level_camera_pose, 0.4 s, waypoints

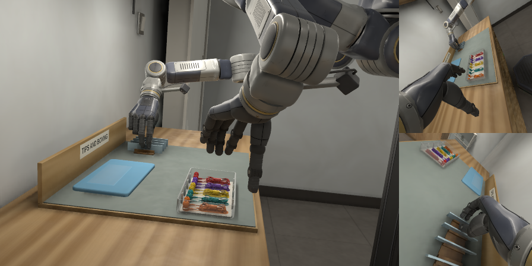R -134 271 1092, -1 100 -10, -11 -10 -99, 13, tips 15 33 124, 24 61 126, 6 61 125, -10 40 66, -21 39 60. L 75 168 579, -6 98 19, 30 20 -93, 96, tips 15 12 123, 21 -106 124, 4 -106 125, -13 -107 122, -28 -104 102. Base. Camera 313, 2 21 98, 100 -8 0
R467568523499600490489490401013t500500500i500500500m500500500r500500500l500500500 L519542395494598519530520407096t500500500i500500500m500500500r500500500l500500500 B500500500

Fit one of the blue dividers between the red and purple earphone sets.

R466568523499600490489490401002t500505500i500493499m500495500r500500499
